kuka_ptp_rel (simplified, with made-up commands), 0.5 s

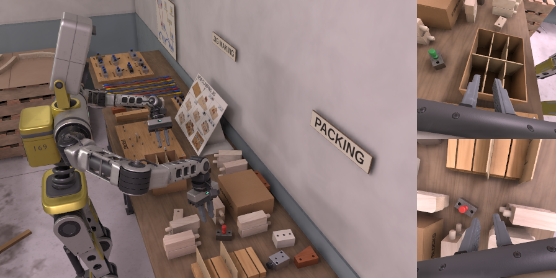R joints 102 61 -121 99 -100 72 106, 458 -375 130, 9 -20 -98, -92 -40 0, 25. L joints 35 52 -42 102 -79 68 -63, 422 146 134, 1 -74 -67, -100 1 -3, 25. Torso joints 476. Base. Camera 110 -1416 1136, 27 81 -53, 95 -32 0

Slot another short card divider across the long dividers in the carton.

R: PTP_REL {A1 -2.33, A2 1.16, A3 0.78, A4 -21.97, A5 4.38, A6 0.82, A7 -5.33}
L: PTP_REL {A1 -0.11, A2 0.01, A3 0.01, A4 -0.06, A5 0.02, A6 -0.06, A7 -0.15}
